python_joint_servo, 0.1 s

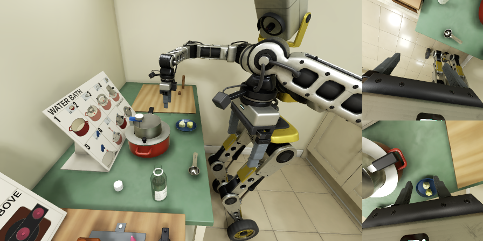R joints 87 32 -89 95 -93 91 81, 460 -116 138, 0 -1 -100, -29 -96 1, 54. L joints 142 87 -119 126 106 -107 40, 300 355 260, 0 0 -100, 0 -100 0, 110. Torso joints 407. Base. Camera 496 646 530, -12 -83 -55, -99 12 3
right.servo_j([1.520, 0.554, -1.548, 1.661, -1.622, 1.581, 1.406])
right.gripper.move(0.054)
left.servo_j([2.478, 1.516, -2.083, 2.192, 1.846, -1.862, 0.706])
left.gripper.move(0.110)
torso.move(0.407)
base.move(0.000, 0.000, 0.000)

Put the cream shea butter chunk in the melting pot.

right.servo_j([1.472, 0.583, -1.569, 1.834, -1.664, 1.542, 1.499])
right.gripper.move(0.051)
